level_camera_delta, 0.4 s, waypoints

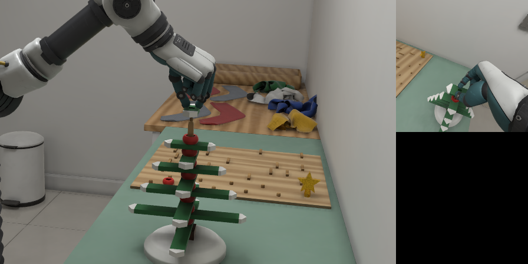R 3 216 976, 5 92 38, 99 0 -14, 3, tips 15 33 124, 16 57 126, 7 45 63, -10 43 56, -22 42 51. Base. Camera 513, 1 27 96, 100 -5 0

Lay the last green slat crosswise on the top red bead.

R500522500501500500497t501508498i501493497m500500500r500500500l500500500
